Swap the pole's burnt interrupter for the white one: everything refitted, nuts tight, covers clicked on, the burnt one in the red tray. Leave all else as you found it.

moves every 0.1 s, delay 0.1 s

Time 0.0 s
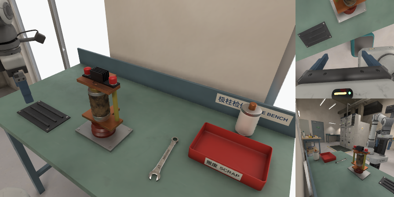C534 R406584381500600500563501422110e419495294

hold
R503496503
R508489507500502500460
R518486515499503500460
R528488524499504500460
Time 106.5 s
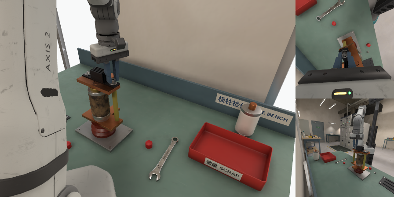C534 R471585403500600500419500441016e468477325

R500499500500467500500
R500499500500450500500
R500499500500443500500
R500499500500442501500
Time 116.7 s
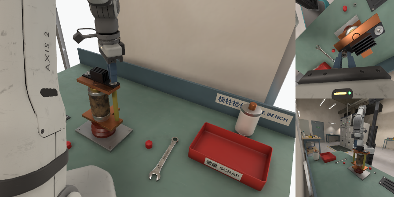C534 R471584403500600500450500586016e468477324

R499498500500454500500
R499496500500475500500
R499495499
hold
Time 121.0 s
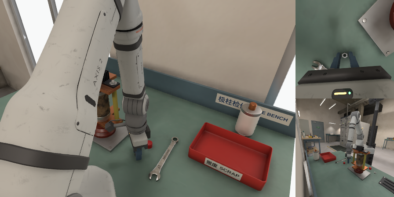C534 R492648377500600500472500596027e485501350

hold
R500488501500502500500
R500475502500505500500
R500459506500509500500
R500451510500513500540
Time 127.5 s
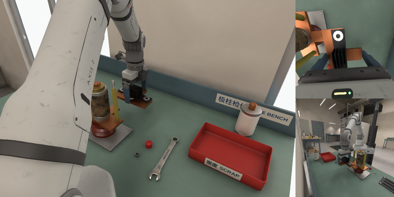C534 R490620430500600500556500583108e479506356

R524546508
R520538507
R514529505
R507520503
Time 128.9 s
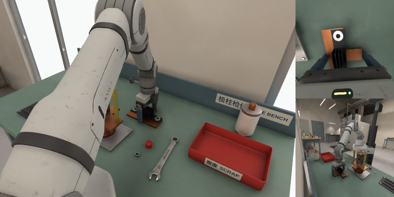C534 R501647435500600500556500583108e486527366

hold
hold
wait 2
R499489500
R496478499
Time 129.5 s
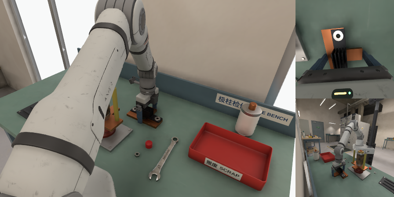C534 R501648434500600500556500583110e486527367

R486466497
R475461495499500500480
R469455494
R469451492500500500500
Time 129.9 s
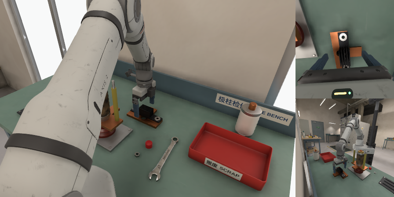C534 R496636433500600500556500583108e483518363

R472447491
R475445490
R478444489
R480444487
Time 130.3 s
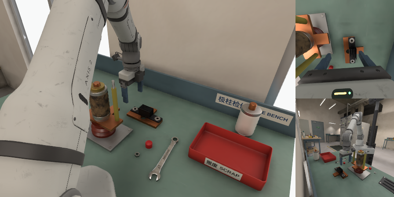C534 R484615430500600501556499583090e476503354

R480445484
R478448481
R471456476
R464466472
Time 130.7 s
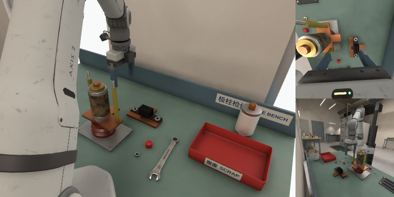C534 R476593423500600501556499583090e471489342

R457482469
R457497471
R467512479
R480521488
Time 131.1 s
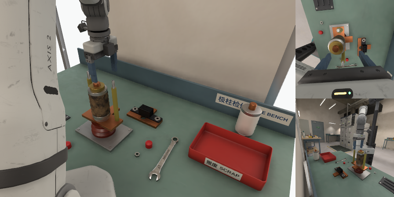C534 R460585411500600500556499583090e464480330

R492526496
R498527499
R500526500
R500523500
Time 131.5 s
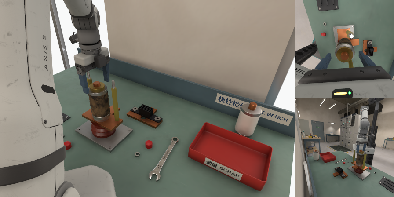C534 R455594408500600500556500583090e462482332

R500514499
R500505500
R500500500
hold
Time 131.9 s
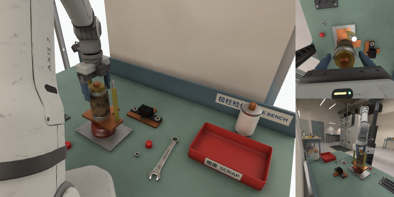C534 R455601408500600500556500583090e461484335

hold
R500499500500500500460
R500499500500500500460
R500500500500500500460
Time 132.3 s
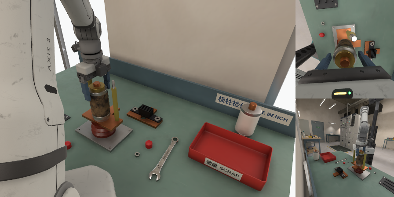C534 R455600408500600500556500583083e461484335

R500500500500500500460
R500500500500500500460
R500500500500500500490
R500500500500500500490
R500500500500500500490
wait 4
R500492500
R500484499
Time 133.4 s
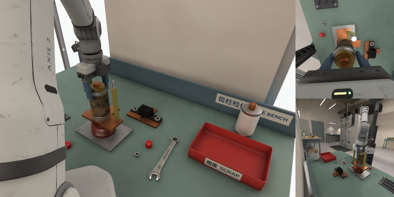C534 R455600408500600500556500583071e461484335

R499476495
R499474487
R501475470
R506480457
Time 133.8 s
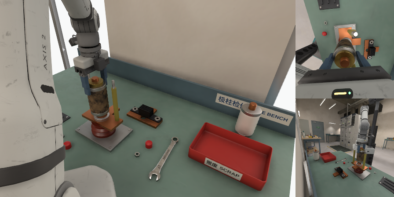C534 R455593404500600500556500583071e462481331

R518487449
R530493452
R543498463
R552500474
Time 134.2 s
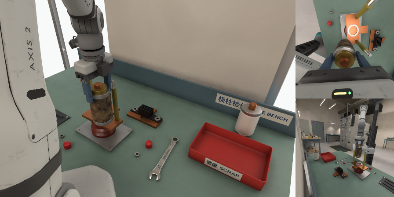C534 R464590386500600500556500583071e465473316

R557502485
R559503492
R560503497
R561503500
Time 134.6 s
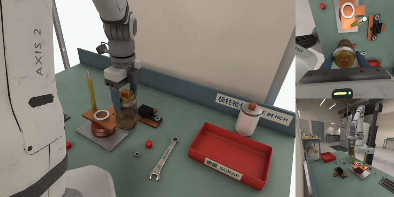C534 R487592380500600500556500583071e472471312

R561503502
R560503503
R560502503
R561502503
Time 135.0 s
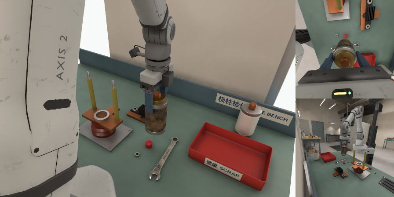C534 R511595382500600500556500583071e482474316

R561503502
R561503501
R561503498
R560504496500500500500
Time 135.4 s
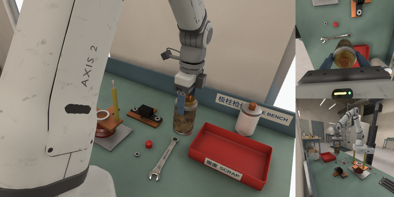C534 R535597382500600500556500583071e494480321

R558505493
R553507490
R539509491
R523511493
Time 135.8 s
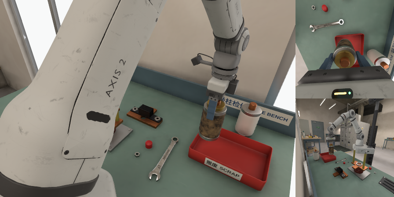C534 R557601380500600500556500583071e507486323

R509506497
R503500499
hold
hold
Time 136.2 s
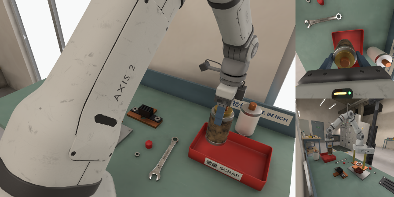C534 R561604379500600500556500583071e511489324

hold
hold
R499496499
hold
R499495499
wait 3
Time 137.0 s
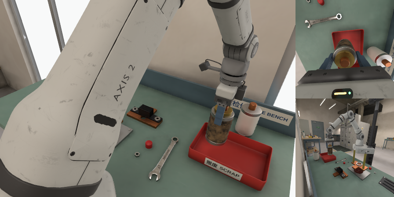C534 R561604379500600500556500583071e511489324

R499510500
R499524500
R498531499
R499526500
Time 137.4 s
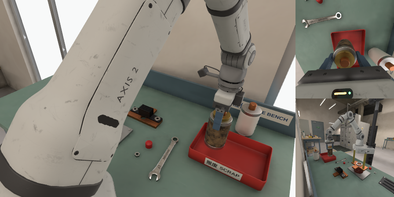C534 R561611379500600500556500583071e512491326

R499518499
R499512499
R499505499
hold
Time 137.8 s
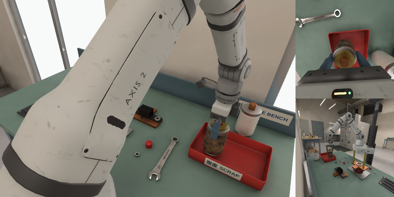C534 R561619379500600500556500583071e516496329

hold
hold
R500501500500500500511
hold
hold
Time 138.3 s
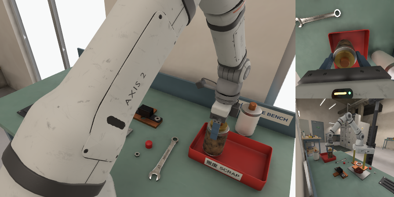C534 R561619379500600500556500583071e516496330

hold
R499500499
hold
hold
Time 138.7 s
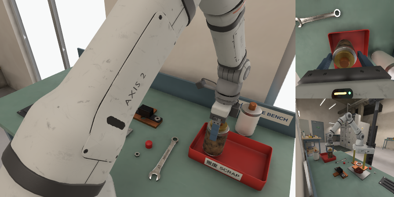C534 R561620379500600500556500583082e516496330

hold
R500491500
R500483500
R499480500
R499486499
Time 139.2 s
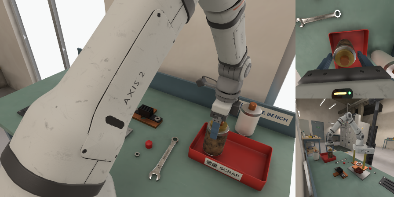C534 R561617379500600500556500583082e515495328

R500492500
R500497500
hold
R499500500500500500460
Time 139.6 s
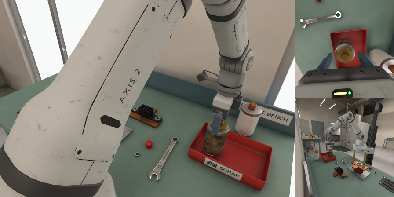C534 R560613378500600500556500583082e513493327

R500500500500500500460
R500500500500500500460
R500500499500500500460
R500500499500500500460
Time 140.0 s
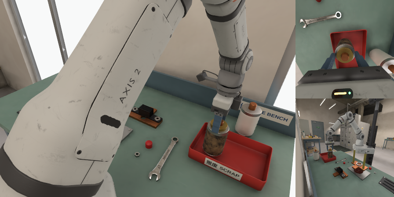C534 R560613379500600500556500583059e513493327

R500499500500500500460
R500499500500500500490
R500499500500500500490
R500499500500500500490
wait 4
R500492499
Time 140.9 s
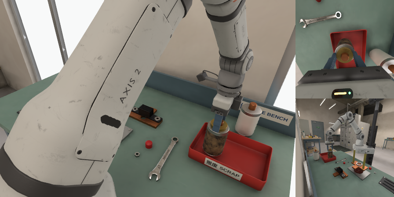C534 R561613379500600500556500583053e514493327

R500483500
R501477501
R506476504
R520482512
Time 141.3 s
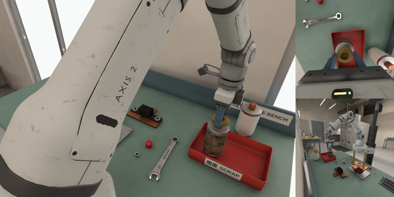C534 R561606379500600500556500583053e512490325

R534489521
R544496528
R548497530
R549496531
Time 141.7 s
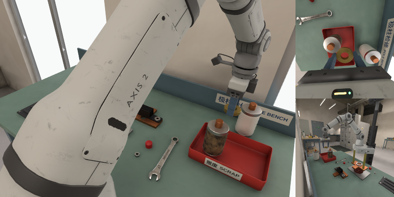C534 R574602388500600500556500583053e517496329

R549495530
R548495530
R544496527
R531504519
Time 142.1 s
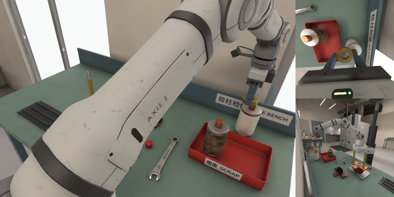C534 R593601400500600499556501583053e528515337

R517510511
R506508504
hold
R500499500
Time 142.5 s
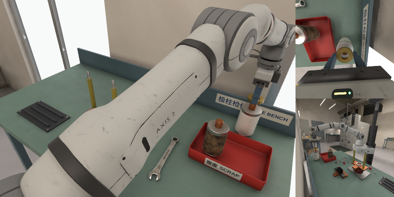C534 R600604404500600500556500583053e534529341

hold
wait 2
R499505500
R499512500
R499514500
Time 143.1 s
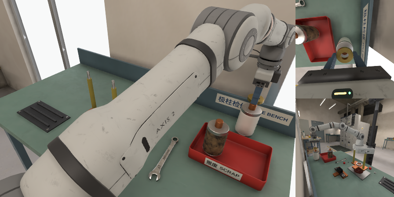C534 R600604404500600500556500583053e534529341

R500510500
R500504500
hold
hold
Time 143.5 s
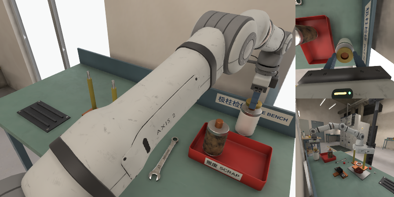C534 R600609404500600500556500583053e534531341

hold
R500505499
R500512499
R500514500
R500510500
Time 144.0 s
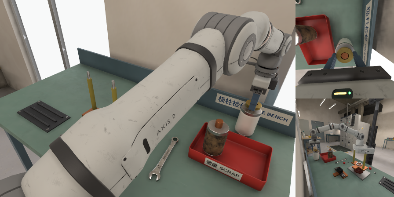C534 R600611404500600500556500583053e535532341

hold
hold
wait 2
R500501500500500500535
hold
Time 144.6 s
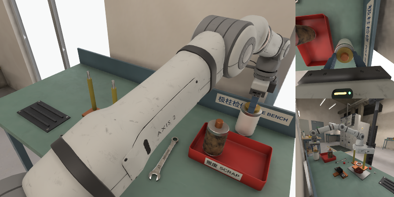C534 R600614404500600500556500583053e535533342

hold
hold
hold
R499499499
